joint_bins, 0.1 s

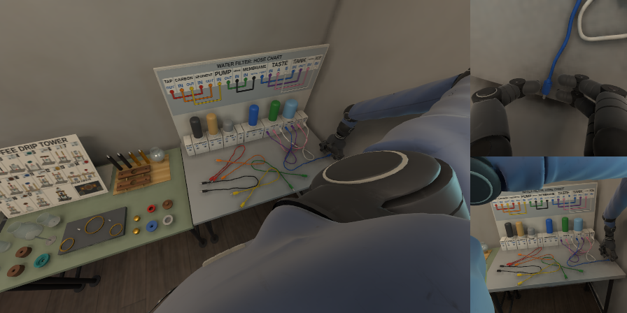R joints 39 93 -88 80 -42 5 82, 332 -980 27, -2 -8 -100, 100 -1 -2, 26, tips 0 -25 159, 15 24 160, -15 23 160. Torso joints 874. Base. Head -34 52. Camera 115 -55 903, 51 -35 -79, -57 -82 -1

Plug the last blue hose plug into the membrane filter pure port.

128 128 128 128 128 126 128 44 128 128 128 128 128 128 128 128 128 128 128 128 128 128 128
